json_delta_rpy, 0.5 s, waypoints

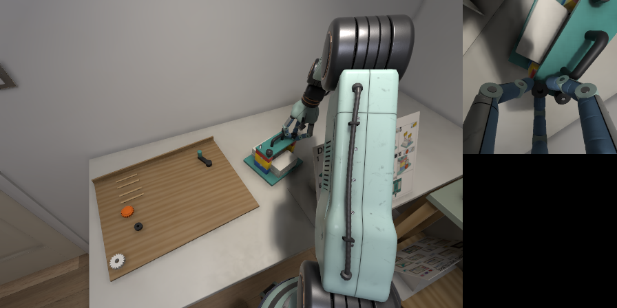R 372 -418 136, 11 7 -99, 99 1 11, 20, tips 0 -18 145, 16 9 146, -15 8 147. Base. Head -39 48. Camera 34 160 722, 52 -42 -74, -63 -78 0

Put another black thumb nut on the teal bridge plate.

{"arm": {"position": {"x": -0.6, "y": 1.3, "z": -1.3}, "rotation": {"roll": 3.2, "pitch": 8.1, "yaw": -65.7}, "grip": 0.04, "thumb": {"thumb_x": 0.0, "thumb_y": 7.3, "thumb_z": -3.2}, "index": {"index_x": -7.6, "index_y": -5.3, "index_z": -4.2}, "middle": {"middle_x": 8.7, "middle_y": -8.2, "middle_z": -4.8}}, "base": {"forward": -0.2, "left": 0.0, "turn_left": 0.0}, "head": {"pan": 0.1, "tilt": 0.0}}
